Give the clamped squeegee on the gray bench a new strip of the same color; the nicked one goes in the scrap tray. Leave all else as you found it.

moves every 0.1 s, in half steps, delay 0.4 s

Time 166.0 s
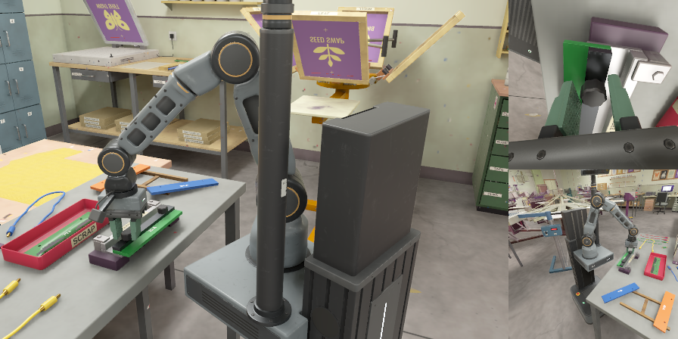C522 R425632470500600500400500496033e490528471

R500500500500380500500
R500500500499380498500
R501500502499382498500
R500502500500382500500
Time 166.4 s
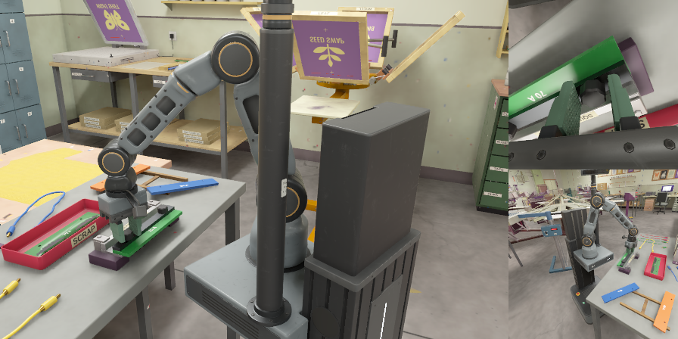C522 R425632470500600500441500419033e490528471

R500500500500380500500
R500500500500380500500
R500500500500382500500
R500500500500380500500
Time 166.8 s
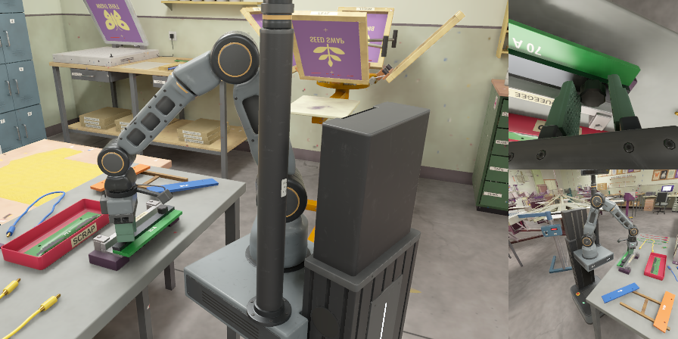C522 R425632470500600500526500404033e489528471

R500500500499380498500
R500500500499380498500
R500500500498382501500
R500500500498382501500
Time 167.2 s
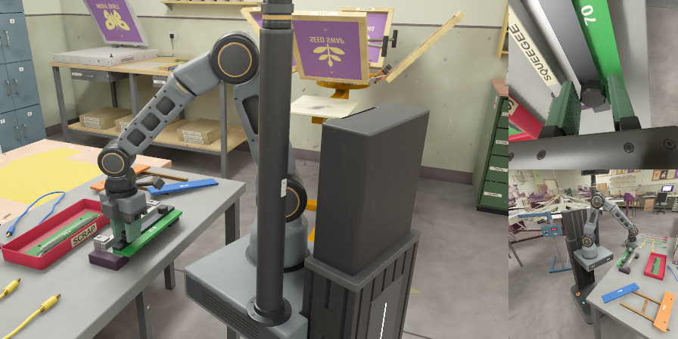C522 R425632470500600500592500460033e489528471

R501500502500382500500
R500500500500380500500
R500500500500406500500
R500500500500456500500
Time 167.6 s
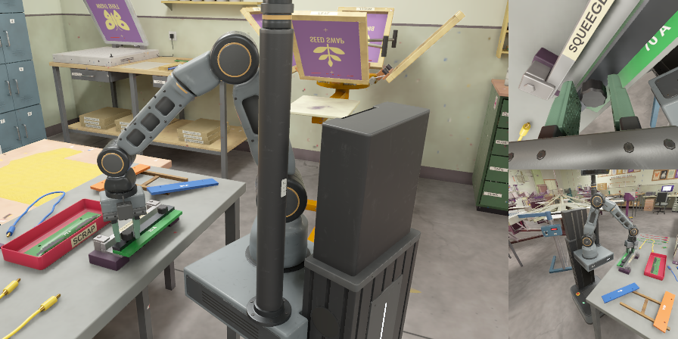C522 R424632469500600500588500547033e489528471

hold
hold
R500500500500500500493
hold
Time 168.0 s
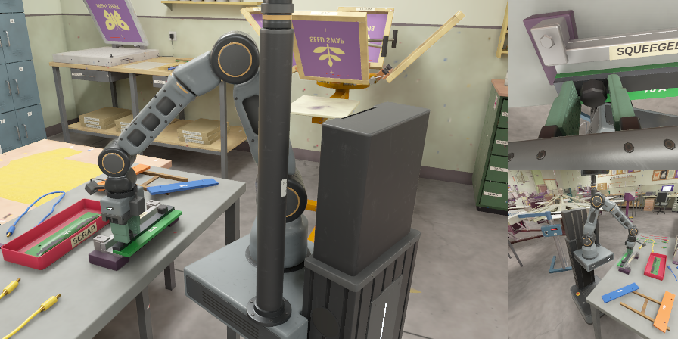C522 R425632470500600500526500597033e489528471

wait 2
R500500500500500500493
R500500500500500500493
hold
R500500500500500500493
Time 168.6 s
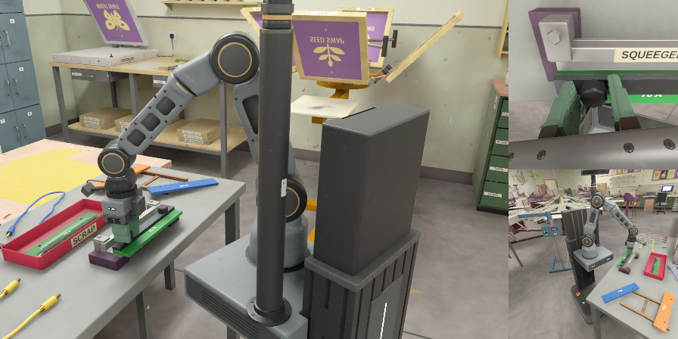C522 R424632470500600500521500598030e489528471

R500500500500508500504
R500500500500550500500
R500500500500594500500
R500500500500614500500
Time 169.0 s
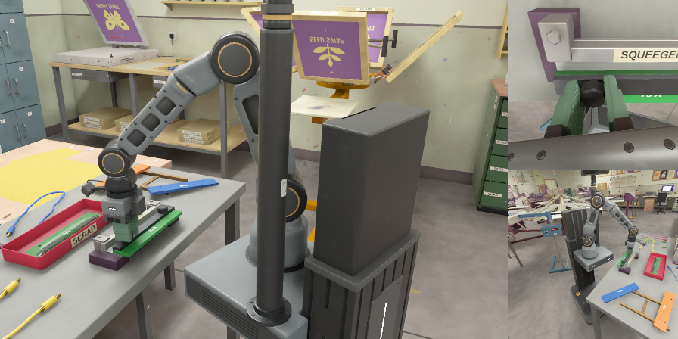C522 R425632470500600500521500598026e489528471

R500500500500618500500
R500500500500620500500
R500500500500620500500
R500500500501620502500
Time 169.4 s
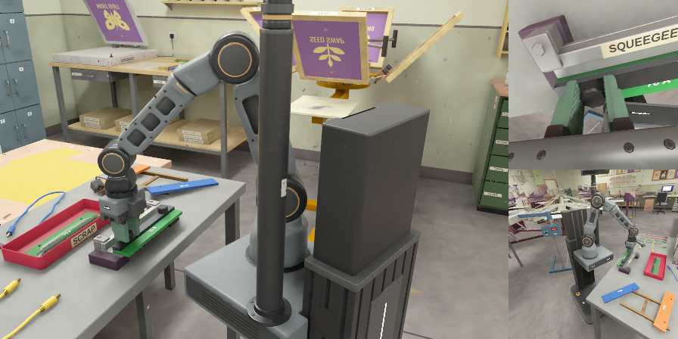C522 R425632470500600500554500584026e489528471

R500500500501620502500
R500500500501620502500
R501500502500620500500
R501500502500618500500
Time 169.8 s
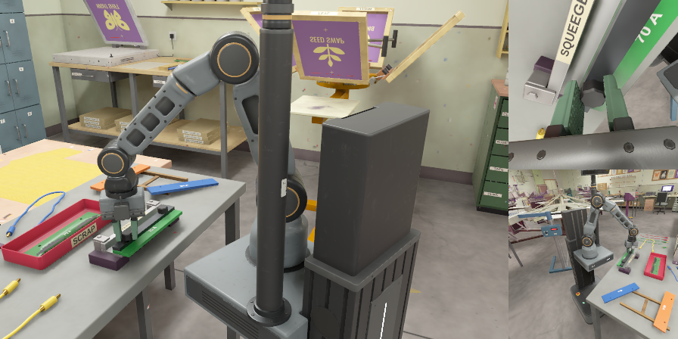C522 R424632470500600500599500510026e489528471

R501500502503620500500
R501500502503620500500
R500500500503618500500
R500500500503620500500
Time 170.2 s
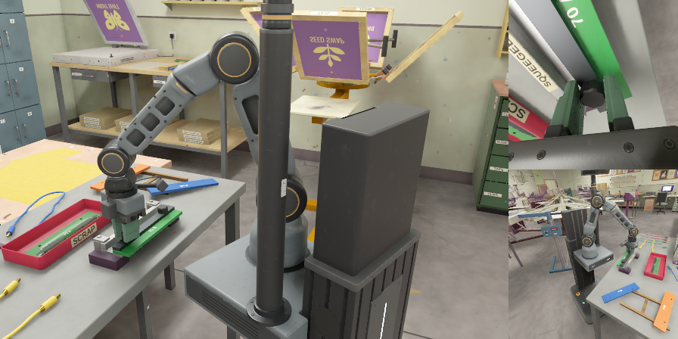C522 R424632470500600499570499429026e489528471

R500500500503618500500
R500500500503618500500
R500500500503620500500
R500500500502620499500
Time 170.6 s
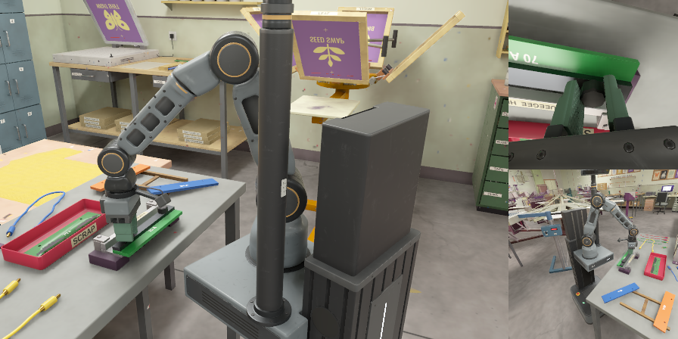C522 R424632470500600499488499401026e489528471

R500500500502620499500
R500500500502620499500
R500500500502618499500
R500500500502618499500
